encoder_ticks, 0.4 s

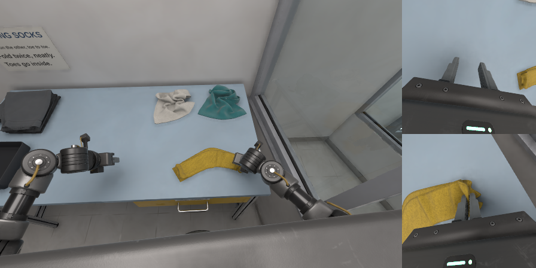R joints 6 21 -32 93 -10 -71 72, 470 -242 825, 38 -10 -92, -43 -90 -8, 5. L joints 11 35 -14 100 -66 -53 87, 497 334 920, 42 -9 -90, -3 -100 9, 44. Torso joints 940. Base. Head -6 56. Camera 121 -7 1624, 55 -6 -83, -10 -99 0
2111,2289,1680,3105,1930,1246,2868,5,2175,2442,1893,3186,1296,1444,3041,44,940,0,0,2048,1980,2686

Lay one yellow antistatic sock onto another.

2132,2298,1631,3139,1967,1225,2867,4,2175,2442,1893,3185,1297,1444,3040,44,940,0,0,2048,1980,2686
